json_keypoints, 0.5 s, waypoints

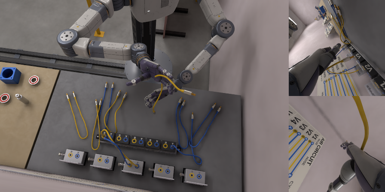R 662 -260 470, 72 -60 35, 58 80 18, 96, tips 15 -36 107, 21 129 108, 4 130 109, -13 130 105, -30 124 85. L 646 -206 144, 82 -55 -17, 57 82 4, 0, tips 65 -96 80, 23 -81 105, 4 -84 112, -13 -79 106, -31 -69 91. Base. Camera 962 -377 1184, -36 12 -92, 34 94 -1
{"right": {"points": [576.5, -188.3, 427.6, 628.8, -306.6, 459.9, 696.1, -214.3, 480.4], "thumb": [15.1, -35.9, 107.4], "index": [21.3, 128.9, 107.9], "middle": [4.3, 129.5, 109.2], "ring": [-12.6, 129.6, 105.0], "little": [-30.3, 124.0, 84.7]}, "left": {"points": [548.0, -139.8, 164.0, 651.6, -198.0, 144.4, 640.3, -214.5, 143.7], "thumb": [64.8, -95.7, 80.2], "index": [23.2, -80.7, 104.7], "middle": [4.4, -84.5, 111.6], "ring": [-13.4, -78.5, 106.0], "little": [-31.4, -68.9, 91.2]}, "base": [0.0, 0.0, 0.000]}

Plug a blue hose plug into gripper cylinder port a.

{"right": {"points": [576.3, -188.2, 427.8, 628.7, -306.5, 460.0, 695.9, -214.2, 480.7], "thumb": [15.1, -36.0, 107.4], "index": [21.0, 129.8, 107.2], "ring": [-13.1, 130.1, 105.5], "little": [-30.7, 123.3, 84.8]}, "left": {"points": [581.4, -117.6, 163.3, 685.1, -175.6, 143.8, 673.8, -192.1, 143.0], "index": [23.3, -80.6, 104.7], "middle": [4.4, -84.4, 112.0], "ring": [-13.3, -78.4, 105.9], "little": [-31.4, -68.7, 91.2]}}
